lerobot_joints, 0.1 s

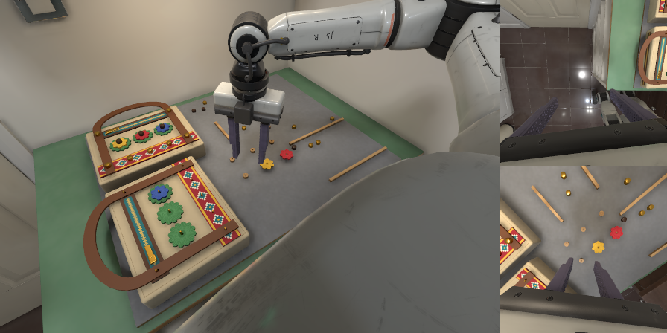R joints 105 63 -109 109 -85 82 -78, 430 -315 81, 0 1 -100, -85 -53 -1, 51. L joints 145 60 -126 112 118 -94 45, 381 300 247, 0 0 -100, 0 -100 0, 128. Torso joints 369. Base. Head -41 48. Camera 129 -52 486, 50 -44 -75, -66 -75 0
{"right_j1.pos": 104.5, "right_j2.pos": 63.4, "right_j3.pos": -108.6, "right_j4.pos": 108.8, "right_j5.pos": -85.3, "right_j6.pos": 82.4, "right_j7.pos": -78.3, "right_grip.pos": 40, "left_j1.pos": 144.9, "left_j2.pos": 59.5, "left_j3.pos": -125.6, "left_j4.pos": 112.4, "left_j5.pos": 118.5, "left_j6.pos": -93.6, "left_j7.pos": 45.3, "left_grip.pos": 100, "t1.pos": 369.3, "forward.pos": 0.0, "left.pos": 0.0, "turn_left.pos": 0.0, "pan.pos": -41.5, "tilt.pos": 48.2}

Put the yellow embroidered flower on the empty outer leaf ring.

{"right_j1.pos": 103.4, "right_j2.pos": 68.8, "right_j3.pos": -109.5, "right_j4.pos": 109.1, "right_j5.pos": -88.0, "right_j6.pos": 81.9, "right_j7.pos": -69.7, "right_grip.pos": 40, "left_j1.pos": 144.9, "left_j2.pos": 59.5, "left_j3.pos": -125.6, "left_j4.pos": 112.4, "left_j5.pos": 118.4, "left_j6.pos": -93.6, "left_j7.pos": 45.3, "left_grip.pos": 100, "t1.pos": 369.3, "forward.pos": -0.1, "left.pos": 0.0, "turn_left.pos": 0.0, "pan.pos": -41.4, "tilt.pos": 48.2}
